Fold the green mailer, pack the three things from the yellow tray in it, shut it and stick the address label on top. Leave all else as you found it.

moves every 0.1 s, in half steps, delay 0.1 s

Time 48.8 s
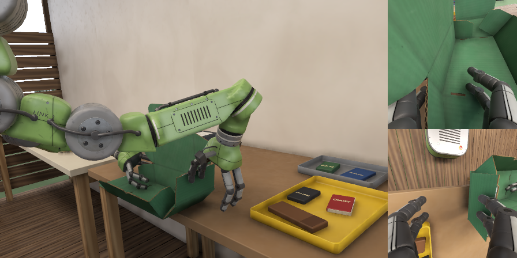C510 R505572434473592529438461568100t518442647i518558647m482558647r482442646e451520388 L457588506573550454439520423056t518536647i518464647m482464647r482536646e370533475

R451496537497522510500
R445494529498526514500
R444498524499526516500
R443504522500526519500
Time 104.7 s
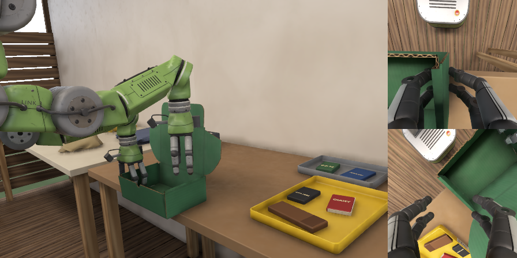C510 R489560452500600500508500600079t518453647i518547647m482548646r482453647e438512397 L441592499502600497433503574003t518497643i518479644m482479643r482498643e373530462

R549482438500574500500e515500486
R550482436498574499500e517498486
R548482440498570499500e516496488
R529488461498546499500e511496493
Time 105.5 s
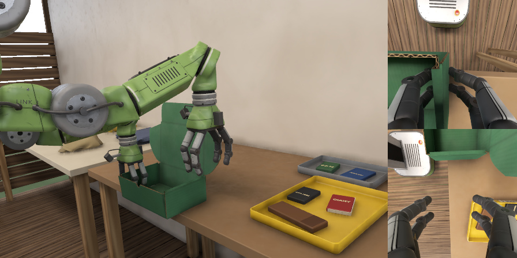C510 R504555434500600500575500567079t518453647i518547647m482548646r482453647e442510392 L441592499502600497433503574003t518497643i518479644m482479644r482498643e373530462

hold
hold
R496498499
R494496498
hold
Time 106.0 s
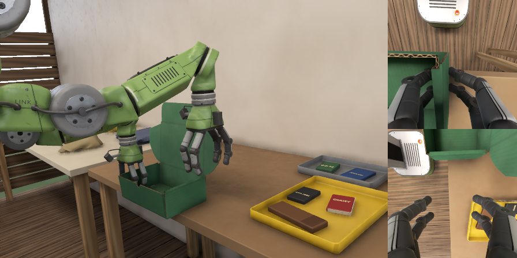C510 R504555434501600499574500567079t518453647i518547647m482548646r482453647e442510392 L441592499502600497433503574003t518497643i518479644m482479644r482498643e373531462

hold
hold
B504498500
B515493500
B528486500
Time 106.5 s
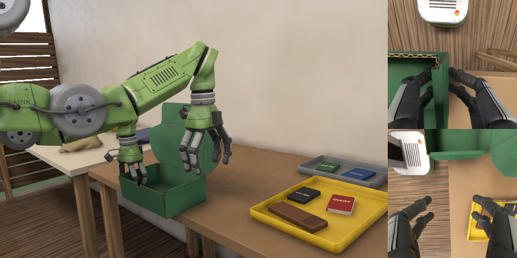C510 R504554434501600499574500567079t518453647i518547647m482548646r482453647e442510392 L441592499502600497433503574003t518497643i518479644m482479644r482498643e374531462

B537482500
B539481499
B533484499
B521490500
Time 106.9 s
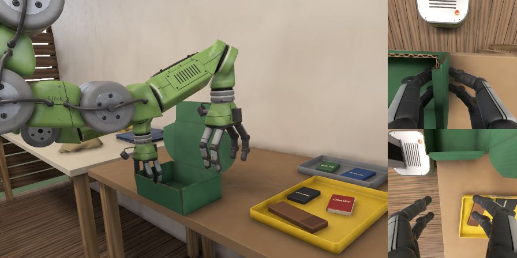C510 R519555438501600499574500567079t518453647i518547647m482548646r482453647e457510396 L456592503502600497433503574003t518497643i518479644m482479644r482497643e388531466

hold
R480488498501500498500
hold
hold
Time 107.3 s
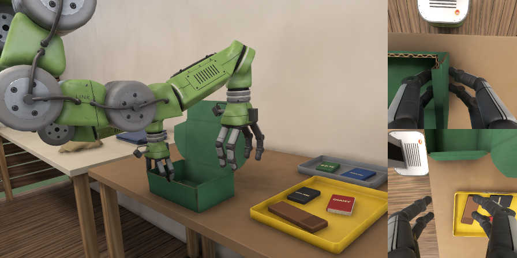C510 R525554439500600500574500567079t518453647i518547647m482548646r482453647e462510397 L463592505502600497433503574003t518497643i518479644m482479644r482497643e394531467

hold
R510506501
hold
hold
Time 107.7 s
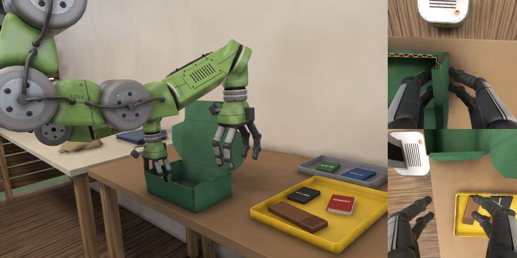C510 R524555439500600499574500567079t518453647i518547647m482548646r482453647e462510397 L462592505502600497433503574003t518497643i518479644m482479644r482497643e394531468

hold
hold
L498498499500500500500t500482488i500526489m500525489r500474481
Lt500493496i500510497m500510497r500489494
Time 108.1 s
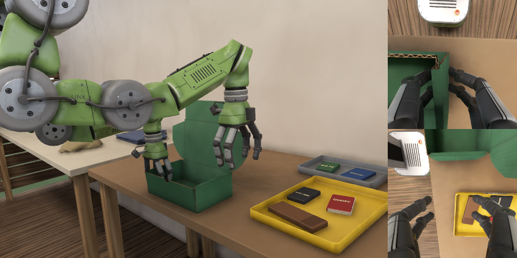C510 R524554439500600500574500567079t518453647i518547647m482548646r482453647e462510397 L462592505502600497433503574003t518497643i518479644m482479644r482497643e394531468

Lt500501500i500500501m500500501r500500501
L498498499t500501500i500499500m500499500r500501500
L498498499t500501500i500499500m500499500r500501500
L498498499t500502499i500499499m500499499r500502499
